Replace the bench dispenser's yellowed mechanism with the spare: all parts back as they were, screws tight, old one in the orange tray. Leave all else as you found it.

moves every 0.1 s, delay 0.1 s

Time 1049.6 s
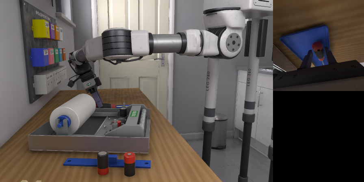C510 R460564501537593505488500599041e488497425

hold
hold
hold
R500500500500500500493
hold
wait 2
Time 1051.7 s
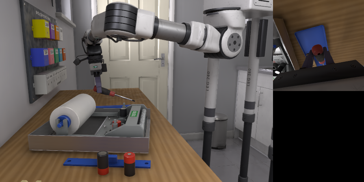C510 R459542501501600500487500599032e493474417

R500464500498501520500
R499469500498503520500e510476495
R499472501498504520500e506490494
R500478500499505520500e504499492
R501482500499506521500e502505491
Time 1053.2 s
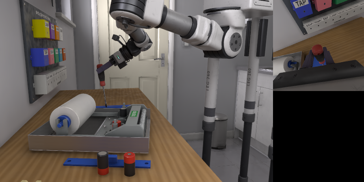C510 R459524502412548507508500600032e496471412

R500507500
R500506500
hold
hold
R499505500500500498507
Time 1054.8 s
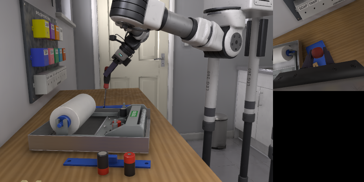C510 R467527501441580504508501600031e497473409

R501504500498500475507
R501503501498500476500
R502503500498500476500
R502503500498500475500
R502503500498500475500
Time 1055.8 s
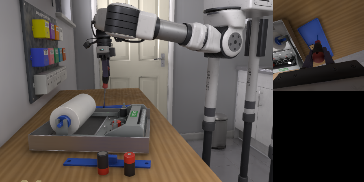C510 R468529501507600499507501600031e492481417

R493512501
R489508501501500501500
R487506502
R486505502501500502500
R490505501
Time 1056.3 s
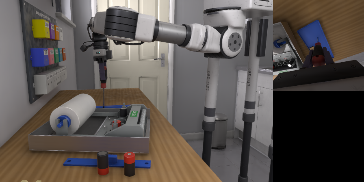C510 R464532501506600499507500600031e491482418

hold
hold
R500504501500501500500
hold
R500502501500500500490
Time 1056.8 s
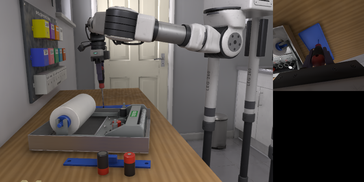C510 R462532501505600499508500600031e491482418

R500492500501500501500
R499479500501500503500
R499460501501500504500
R500449499500499503500
R501450487500490502500
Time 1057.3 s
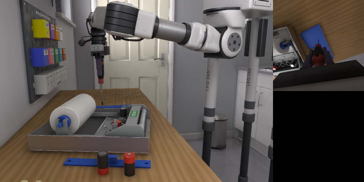C510 R462521501501600500507500600031e493474418

R502459472500480500500
R504475457500470500500e519487466
R506488448500463499500
R506497444500460499500
R506499443500459499500
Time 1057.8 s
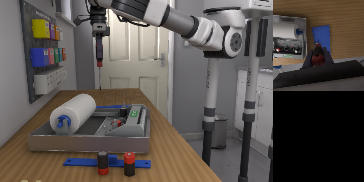C510 R464506483500600500462500593030e504467401

R506500444499459500500
R506500444499459500500
R506500444500459500500e538496464
R506500443500459499500e539498467
R506500443500459499500
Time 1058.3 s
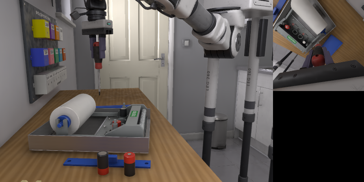C510 R468506454500600501410499544030e523464382

R506500444499459500500
R506500444499459500500
R506500444500460500500
R505504444500460499500e538498483
R505509447500462499500e534501486
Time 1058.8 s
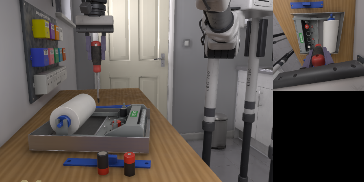C510 R471507425500600501403500474030e545461371

R504521457499469500500e527505488
R503531469499477500500e518510490
R502534484500487500500
R501530494
R501518499
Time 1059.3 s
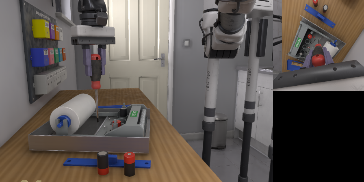C510 R473519409500600500423500436030e553466366

hold
hold
hold
R500505501
R500511502
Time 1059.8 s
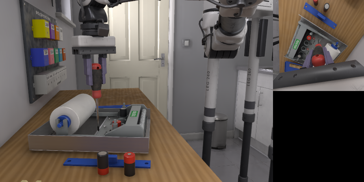C510 R473523408500600500423500436030e553467366

R500513501
R500509500500504500500
R500504500500524500500
R501501501500547501500
R501501501500560501500
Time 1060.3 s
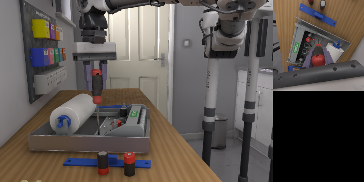C510 R474527409500600500407500463030e552470365

R501501500500563500500e497519496
R501501499500563500500
R501501499500563500500
R501501499500563500500
R501501499500563500500
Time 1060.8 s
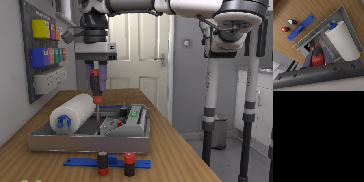C510 R474527409500600500425500566030e551478363

R501501499500563500500
R501501498500562500500
R500501498500563500500
R500502498500563500500e500500500
R500502499500562500500
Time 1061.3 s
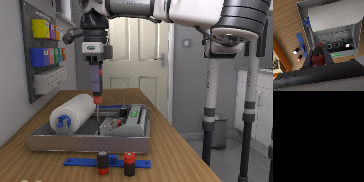C510 R474527408500600500525500597030e551483363

R500502499500562500500
R499502499500563500500e498506500
R499502499500563500500e501492501
R499502500500562500500
R499502500500562501500
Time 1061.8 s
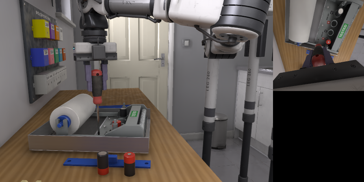C510 R474527408500600500598500522030e551482363

R499502500500563500500
R499502500500563500500e499496501
R499502501500562500500
R500502501500562501500
R500502501500563500500
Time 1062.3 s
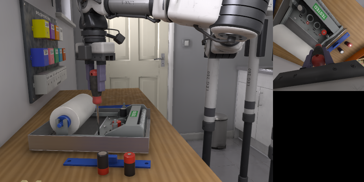C510 R474527408500600499564500423030e550484363

R500502501501563500500e502495500
R500502501501562500500e501491501
R501502501500558500500
R500502501500538500500
R500502500500516499500
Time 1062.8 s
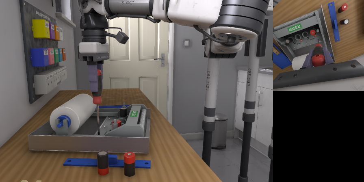C510 R474527409499600500472499404030e550483363

hold
hold
R500496500501486500500
R500491499501470500500
R500491499500455499500
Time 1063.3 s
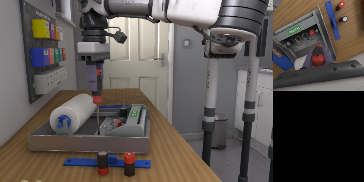C510 R473525409500600500488500401030e550482363

R500496499500446499500
R500500499500441499500
R501500498500440500500
R501500499500440500500
R501500499500440500500
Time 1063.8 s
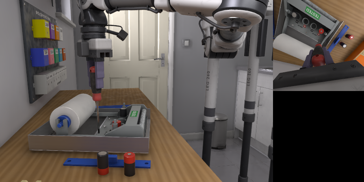C510 R474525408500600500577500436030e552475364

R501500499500440499500
R501500500500440499500
R501500500500440500500
R501500500500440500500
R501500500500440500500e503492502
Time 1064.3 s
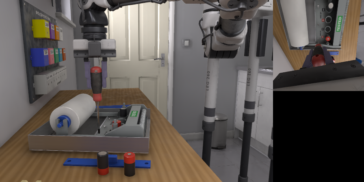C510 R474525408500600500593500536030e554466366

R501500500500440499500e500498501
R501501501500441499500
R501500501500440499500e500500500
R500500501499440500500e500499500
R500500501499440500500e499503499
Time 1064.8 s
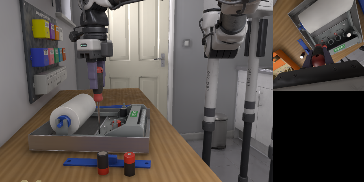C510 R475525408500600500515500599030e554465366

R499500501499440500500e499500500
R500500502500440500500e500501500
R499500501500440500500e499502500
R499500501500440499500
R499500501500440499500e498501500
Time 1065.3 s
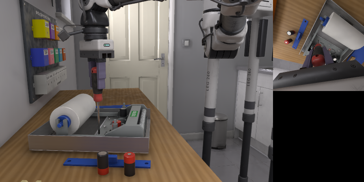C510 R474525409500600500422500562030e554465366

R499500501500444500500e499503499
R500501500500463500500
hold
hold
R500499500500500500500
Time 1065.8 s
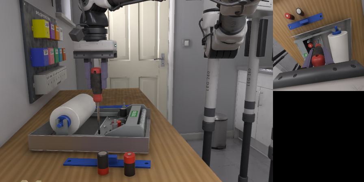C510 R474525409500600500401500514030e554465366

R499500500
hold
R499502500
R499504500
R499506500500502500500
R500504500500511500500
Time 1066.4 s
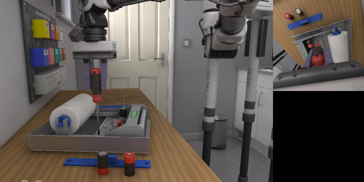C510 R474526409500600500401500513030e553466366

R500502500500524501500
R501501500500541501500
R501501499500554501500
R501501499500560500500
R500501499500561500500
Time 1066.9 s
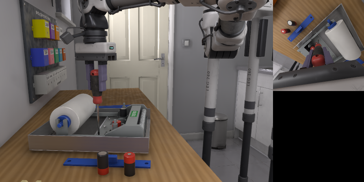C510 R474527409500600500428500569030e553471365

R500501498500562500500
R500501498500562501500e498520496
R500501498500561501500
R499501499500561501500
R499501499500562501500
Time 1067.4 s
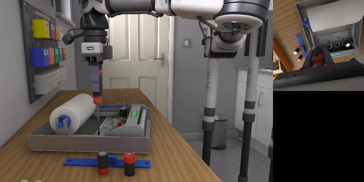C510 R474527408500600500526500597030e551480363

R499501499500562501500
R499501499500561501500
R498501499500561501500e499503500
R498501500500561501500e500495501
R499501500500561501500
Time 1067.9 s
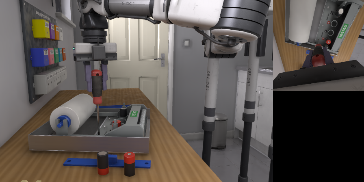C510 R474527408500600501597499523030e550482363

R499501500500561501500
R499501501500562501500e498505500
R499501501500562501500e500493501
R499501501500561501500
R500501501500561501500
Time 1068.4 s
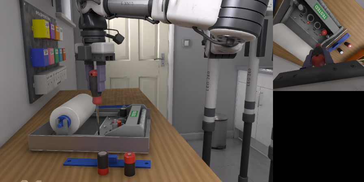C510 R473527408500600500566500425030e550482363

R500501501500561501500
R500501501500561501500
R500501501500558500500
R500501501500538500500
hold
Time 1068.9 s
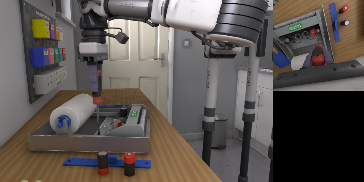C510 R473527409500600500470500405030e549487363

hold
R500501500500500500500
hold
R500500500500498500500
R500496499501486500500
R500491499500471500500
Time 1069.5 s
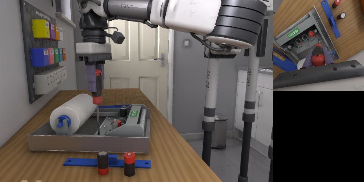C510 R474527409500600500466500406030e549487363

R500491499500456500500e506471502
R500496499500446499500e507467503
R500499498500441499500e506474503
R500500499500440500500
R500500499500440500500
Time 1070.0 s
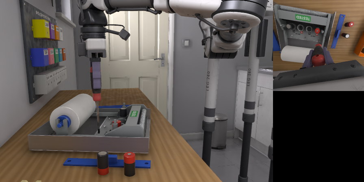C510 R473525408500600500549500413030e552475364

R501500499500441500500
R501500499500441500500e503493501
R501501500500440500500
R501501500500440500500
R501500500500440499500
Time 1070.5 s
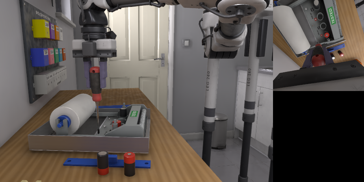C510 R474525408500600500600500499030e553469365

R502500500500440499500
R501500500500440500500e503489503
R501500500500440500500e501503499
R500500501500440500500e500505498
R500501501500440500500e500498501
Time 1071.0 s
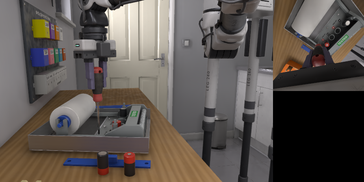C510 R474525408500600500551500586030e554466366

R500500502500440500500e499501500
R501500501500440499500
R500500501500440499500e498501500
R499500501499440499500e498501500
R499500501499440500500e498501500
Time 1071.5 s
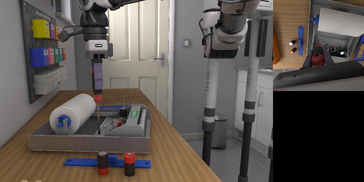C510 R474525409500600500450500587030e554465366

R499500501500440500500e499502500
R499500501500444500500
R499500500500463499500e499497501
hold
R500500500500497500500
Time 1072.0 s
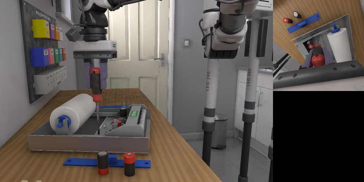C510 R474525409500600500402500520030e553464367

hold
hold
R500504500
R500507500500502500500
R500506500500512500500
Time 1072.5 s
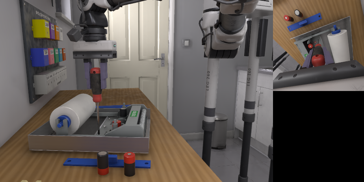C510 R474527409500600500402500519031e553465366

R501502500500524500500
R501502500500541500500
R501502499500553500500
R501502499501560500500
R501502499501561500500
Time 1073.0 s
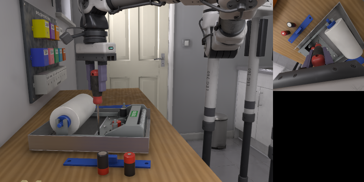C510 R474527409500600500431500572030e553471365

R500502499500561500500
R500502499500561500500
R500502499500562500500
R500502498500562500500
R499502499500562500500e496518498
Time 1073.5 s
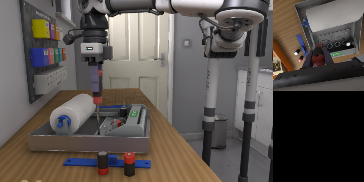C510 R474527408500600500530500595030e552478363

R499502499500561500500
R499502499500561500500
R499502499500561501500
R499502500500562501500e500500500
R499502500500562501500e500494501
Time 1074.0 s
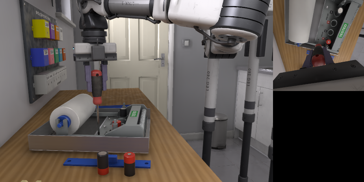C510 R474527408500600500598500520030e550484363

R499502500500561501500
R499502500500561501500
R499502500500561500500e499502500
R499502501500562500500e500493501
R500502501500562501500
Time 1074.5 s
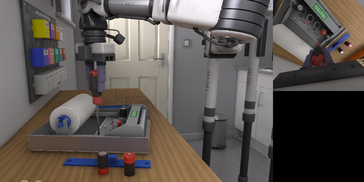C510 R473527408500600500565500424030e550483363

R500502501500561501500
R500502500500561500500
R500502501500558500500
R500502500500538500500
R500502500500516500500
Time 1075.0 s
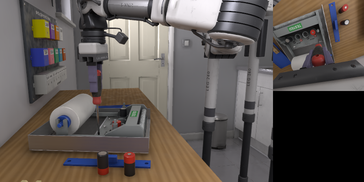C510 R474527409500600500469500405030e549486363

hold
hold
R500496500500486500500
R500491500500471500500
R500491499500456500500
